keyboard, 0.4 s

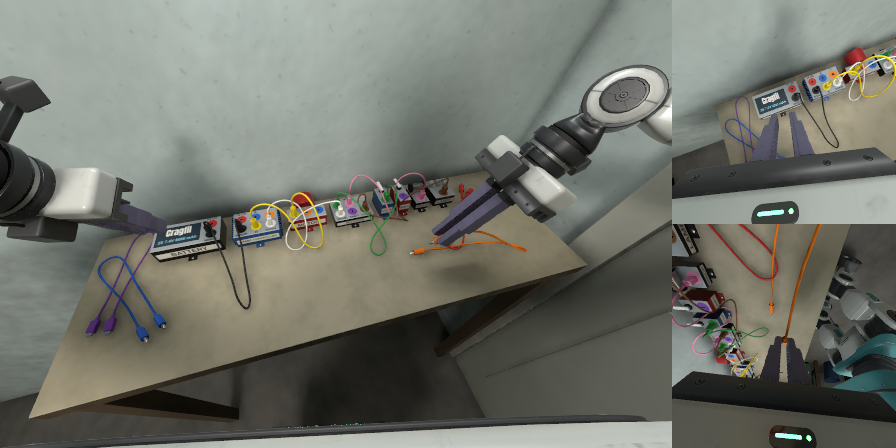R 192 345 267, -51 86 -8, 15 -1 -99, 11. L -304 304 253, -2 89 46, 100 0 4, 21. Base. Head -2 50. Camera 1338, 0 76 65, 100 0 0

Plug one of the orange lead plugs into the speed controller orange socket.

R> x11 B 0 0 1.5
